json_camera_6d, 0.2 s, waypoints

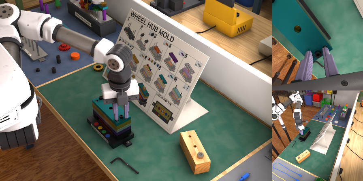R -49 78 1264, 0 77 64, 98 -14 16, 22. Base. Camera 1861, 0 -77 -64
{"arm": {"position": [-0.049, 0.078, 1.264], "rotation": [-0.216, -0.619, 0.755, 0.976, -0.140, 0.164], "gripper": 0.022}, "base": [0.000, 0.000, 0.000]}

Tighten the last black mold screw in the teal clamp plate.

{"arm": {"position": [-0.049, 0.078, 1.264], "rotation": [-0.559, -0.525, 0.642, 0.829, -0.359, 0.428], "gripper": 0.022}, "base": [0.000, 0.000, 0.000]}
